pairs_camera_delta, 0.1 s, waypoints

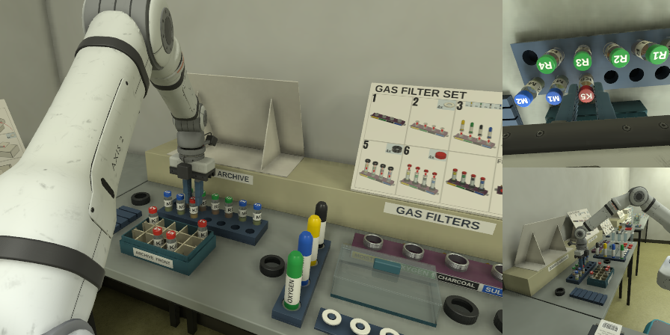R -154 86 882, -3 93 38, 91 18 -37, 21. Camera 486, 3 -93 -37

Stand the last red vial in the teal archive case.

position x=+0 y=-11 z=-4 rotation rx=-0.2 ry=-0.1 rz=+0.2 grip=-21
